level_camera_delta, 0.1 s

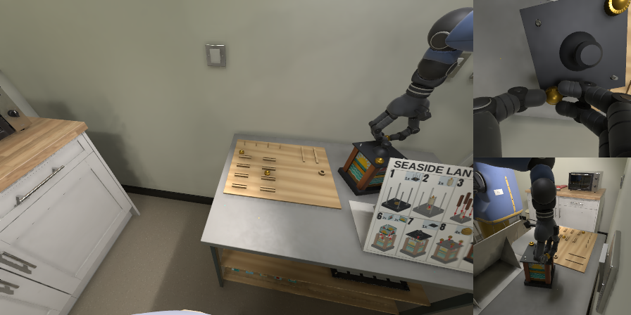R 568 428 567, 0 100 1, -99 0 12, 13, tips 0 -19 158, 15 17 160, -15 16 160. Base. Camera 611, 0 68 74, 100 1 0

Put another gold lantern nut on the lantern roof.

R500504500500500500487t500503499i500496498m500497499 B500500500
